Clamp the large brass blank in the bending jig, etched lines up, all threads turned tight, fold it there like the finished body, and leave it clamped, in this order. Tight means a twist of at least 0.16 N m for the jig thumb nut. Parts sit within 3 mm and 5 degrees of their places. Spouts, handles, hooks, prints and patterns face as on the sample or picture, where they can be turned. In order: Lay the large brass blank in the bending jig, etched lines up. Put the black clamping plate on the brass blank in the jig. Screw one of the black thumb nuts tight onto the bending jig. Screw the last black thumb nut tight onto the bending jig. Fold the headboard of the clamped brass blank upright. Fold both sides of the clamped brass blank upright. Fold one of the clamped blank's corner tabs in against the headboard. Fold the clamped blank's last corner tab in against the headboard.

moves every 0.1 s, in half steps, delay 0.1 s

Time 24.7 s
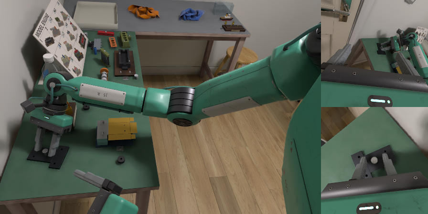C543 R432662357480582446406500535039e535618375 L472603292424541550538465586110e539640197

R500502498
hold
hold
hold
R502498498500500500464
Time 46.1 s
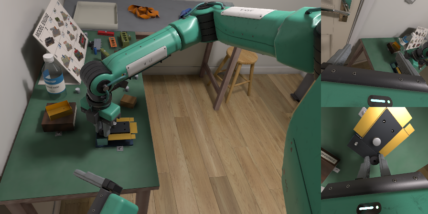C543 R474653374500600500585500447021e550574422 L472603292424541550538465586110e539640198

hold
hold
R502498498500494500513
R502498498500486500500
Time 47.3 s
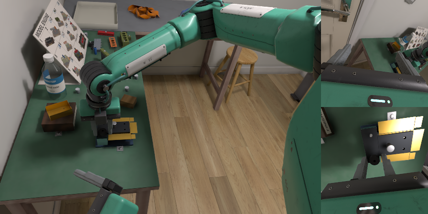C543 R474653374501600500595499530034e548571422 L472603292424541550538465586110e539639197

R500498498500390500500
R500498498500392500500e492486501
R502498498500392500500
R502496498500392500500
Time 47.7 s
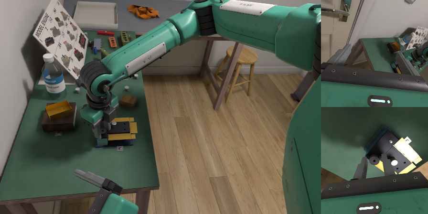C543 R474653374500600500542500591034e547568423 L472603292424541550538465586110e539639197

R502496498500392500500
R502498498500390500500e490486498
R500498498502390500500
R500498498502392500500
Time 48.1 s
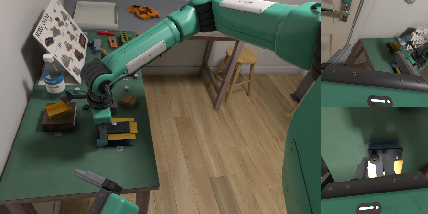C543 R474653374500600500462500592034e546565423 L472603292424541550538465586110e539639197

R500498498500392498500
R500498498500392498500
R502498498500390500500e490486498
R502498498500390500500
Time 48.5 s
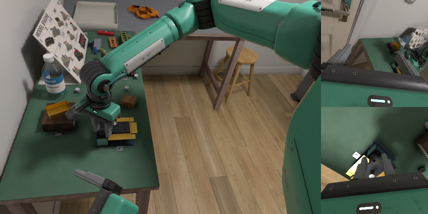C543 R473653374500600500406500535034e545563423 L472603292424541550538465586110e539639197

R500496498500392500500
R502498498500392500500
R502496498500392500500
R502498498500392500500e488486496
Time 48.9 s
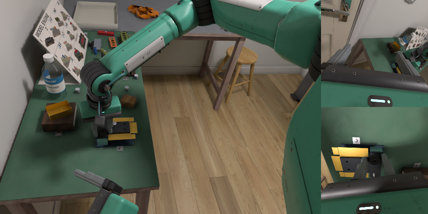C543 R474653374500600500411500455034e544561423 L472603292424541550538465586110e539640198

R501498496500390500500
R500498498502390500500
R502498498502392500500
R502498498500394498500
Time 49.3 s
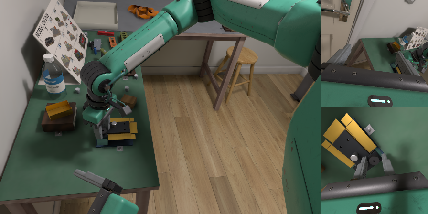C543 R474653374500600500473500404034e543558423 L472603292424541550538465586110e539639197

R500496498500410498500
R500496498500430500500
R502498498500460500500
R502498498
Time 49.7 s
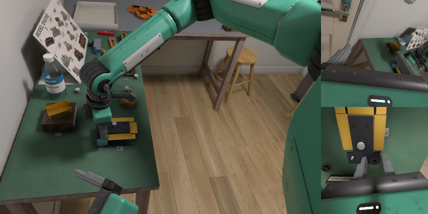C543 R474653374500600500540499408034e542557423 L472603292424541550538465586110e539639197

hold
hold
hold
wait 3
R501498496502504500494
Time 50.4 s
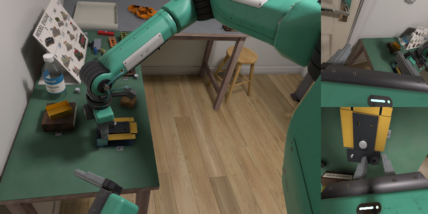C543 R474653374501600500544499410034e542557422 L472603292424541550538465586110e539639197

R501498496502512500500e492496497
R502498498500534502494
R502498498500558502500
R503498496500582500494
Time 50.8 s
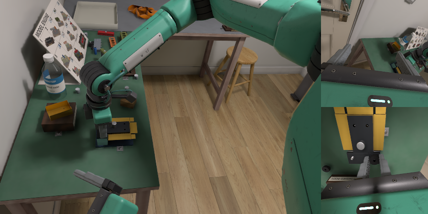C543 R473653374500600500527500404023e542556422 L472603292424541550538465586110e539640197

R503498496500600500500
R503498496500608500494e502506500
R503498496498610500500
R503498496498610500500
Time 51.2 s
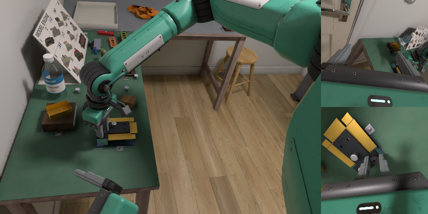C543 R473653374500600501455500411022e542558423 L472603292424541550538465586110e539640197

R503498496500610502500
R503498496500610502500
R503498496498610502500e504508501
R503498496498608502500
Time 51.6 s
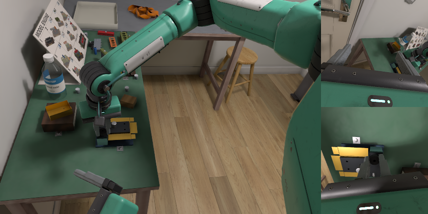C543 R474653374500600501404500473022e544561423 L472603292424541550538465586110e539640197

R503498496500608502500
R503498496500610502500
R503498496500610502500
R503498496500610502500e502510498
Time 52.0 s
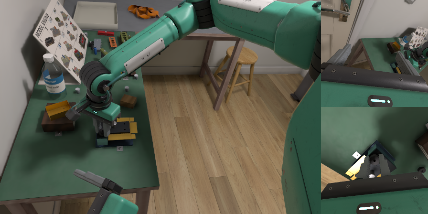C543 R474653374501600500415500552022e545563423 L472603292424541550538465586110e539640198

R503498496500610502500
R503498496500610502500
R503498496500610502500
R503498496502610502500
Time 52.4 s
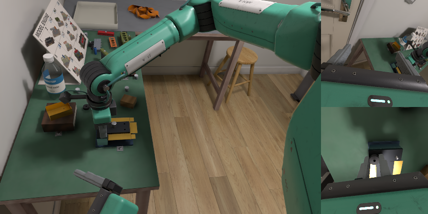C543 R474653374500600500481500598022e546565423 L472603292424541550538465586110e539639197

R503496496500610500500e500510498
R503496496500610500500
R503496496500608500500
R503496496500608500500
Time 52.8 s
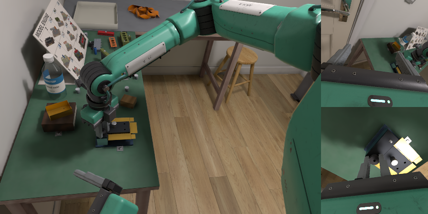C543 R474653374500600500560500580022e547568423 L472603292424541550538465586110e539640198

R503496496500610500500e504510499
R503496496500610500500
R503496496500610502500
R503496496500608502500
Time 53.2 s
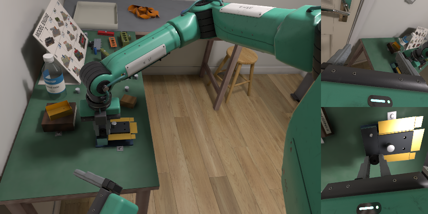C543 R474653374501600500599499510022e548571422 L472603292424541550538465586110e539640198

R503496496500606500500e503512496
R503496496500592500500
R503496496500570502500
R503496496500538502500
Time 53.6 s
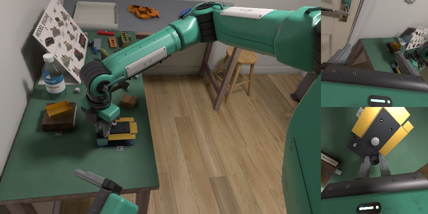C543 R474653374501600500581500442022e549574422 L472603292424541550538465586110e539639197

R503496496500514500500
R503496496500502500500
hold
R503496496500498500513
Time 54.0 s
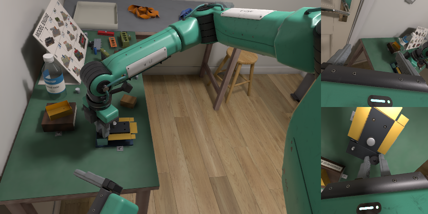C543 R474653374500600500574500433022e550575422 L472603292424541550538465586110e539639197

R503496496500494500500
R502496498500486500500
R500498500500466500500
R500498500500442500500
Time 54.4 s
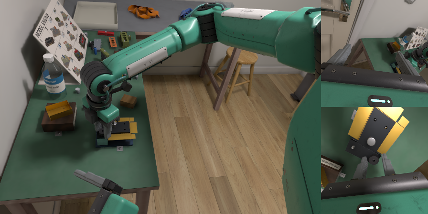C543 R474653374500600500579500439035e550574422 L473603292424541550538465586110e539639197

R500498498500418500500e490486500
R502498498502400500500
R502496498502394500500
R502496498500392500500
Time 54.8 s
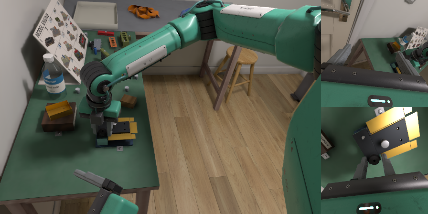C543 R474653374500600501600500500035e549572422 L472603292424541550538465586110e539639197

R500498498500390500500
R500498498500390500500e488484500
R501498496500392500500
R500496498500392500500
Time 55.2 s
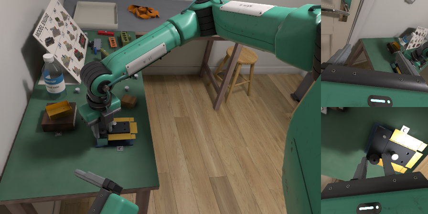C543 R474653374500600500568500573035e548569422 L472603292424541550538465586110e539640197

R502498498500392500500
R502498498502390500500
R500498498502390500500e490486498
R500498498500392500500
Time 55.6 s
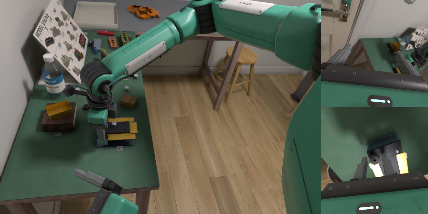C543 R474653374500600501492499600035e547567423 L472603292424541550538465586110e538640198

R500496498500392500500
R502498498500390498500
R502498498500390500500e490486498
R502498498500392500500
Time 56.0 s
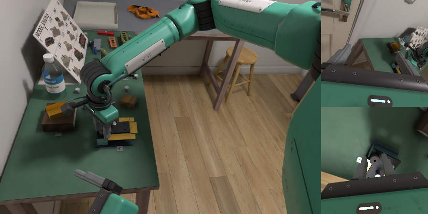C543 R474653374500600500421500562035e545564423 L472603292424541550538465586110e539639197

R502496498502392500500
R500496498500392500500
R500498498500390500500
R502500498500390500500e486486496
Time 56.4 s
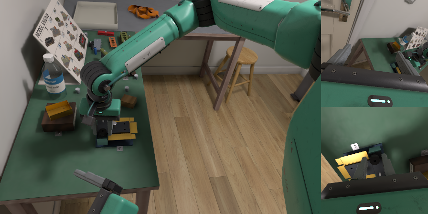C543 R474653374500600500401500484035e544562423 L472603292424541550538465586110e539640197

R502498498502392498500
R500496498502392500500
R500498498500390500500
R502496500500392498500
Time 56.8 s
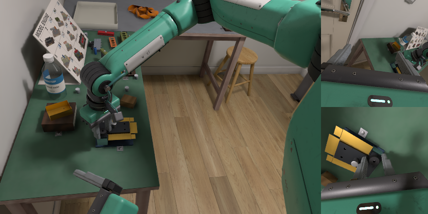C543 R474653374500600500445500416035e543559423 L472603292424541550538465586110e539640198

R502496498500392498500
R502498498500394500500e490488496
R500498498500408500500
R500498498500430500500
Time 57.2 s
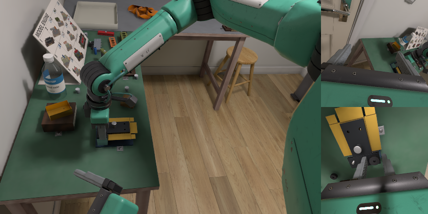C543 R474653374500600500521500402035e542557423 L472603292424541550538465586110e539639197

R502498498502462500500
R502498498502488500500
R501498496500498500500
hold
